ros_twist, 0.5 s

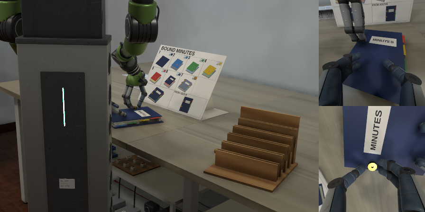R 472 -170 45, -2 3 -100, -63 78 4, 29, tips 0 -24 146, 12 23 147, -12 22 146. L 371 -108 44, 58 -63 -52, -78 -61 -14, 50, tips 0 35 146, 12 -33 147, -12 -33 147. Base. Camera -1341 -254 565, 96 -1 -28, -1 -100 2

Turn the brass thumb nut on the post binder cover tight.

right_twist: {linear: {x: -0.001, y: 0.000, z: -0.008}, angular: {x: 0.02, y: 0.01, z: 0.00}}
right_gripper: {position: 0.029}
right_thumb: {thumb_x: 0.000, thumb_y: 0.000, thumb_z: 0.000}
right_index: {index_x: 0.000, index_y: 0.000, index_z: 0.000}
right_middle: {middle_x: 0.000, middle_y: 0.000, middle_z: 0.000}
left_twist: {linear: {x: 0.000, y: 0.000, z: 0.000}, angular: {x: 0.00, y: 0.00, z: 0.00}}
left_gripper: {position: 0.050}
left_thumb: {thumb_x: 0.000, thumb_y: 0.000, thumb_z: 0.000}
left_index: {index_x: 0.000, index_y: 0.000, index_z: 0.000}
left_middle: {middle_x: 0.000, middle_y: 0.000, middle_z: 0.000}
cmd_vel: {linear: {x: 0.000, y: 0.000}, angular: {z: 0.000}}
